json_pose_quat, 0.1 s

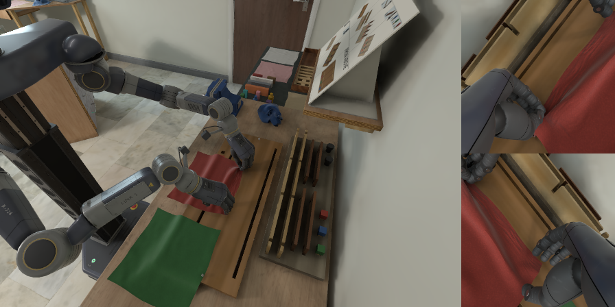R 603 41 57, 4 1 -100, 93 38 4, 43, tips 15 18 124, 21 76 126, 4 76 125, -13 77 122, -27 79 110. L 620 234 36, 1 -1 -100, -93 37 -1, 0, tips 14 -51 119, 17 -57 125, 4 -53 123, -12 -51 122, -27 -53 109. Base. Camera 774 -307 720, -23 64 -74, 94 35 1
{"right": {"position": [0.603, 0.041, 0.057], "rotation": [0.012, 0.558, 0.829, 0.016], "gripper": 0.043, "thumb": [0.015, 0.018, 0.124], "index": [0.021, 0.076, 0.126], "middle": [0.004, 0.076, 0.125], "ring": [-0.013, 0.077, 0.122], "little": [-0.027, 0.079, 0.110]}, "left": {"position": [0.620, 0.234, 0.036], "rotation": [0.003, -0.559, 0.829, -0.005], "gripper": 0.000, "thumb": [0.014, -0.051, 0.119], "index": [0.017, -0.057, 0.125], "middle": [0.004, -0.053, 0.123], "ring": [-0.012, -0.051, 0.122], "little": [-0.027, -0.053, 0.109]}, "base": [0.000, 0.000, 0.000]}

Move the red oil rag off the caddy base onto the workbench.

{"right": {"position": [0.601, 0.042, 0.054], "rotation": [0.012, 0.558, 0.829, 0.018], "gripper": 0.050, "thumb": [0.015, 0.015, 0.124], "index": [0.021, 0.079, 0.126], "middle": [0.004, 0.079, 0.125], "ring": [-0.013, 0.080, 0.122], "little": [-0.027, 0.082, 0.110]}, "left": {"position": [0.620, 0.234, 0.034], "rotation": [0.002, -0.559, 0.829, -0.004], "thumb": [0.020, -0.072, 0.107], "index": [0.020, -0.038, 0.117], "middle": [0.005, -0.048, 0.120]}}
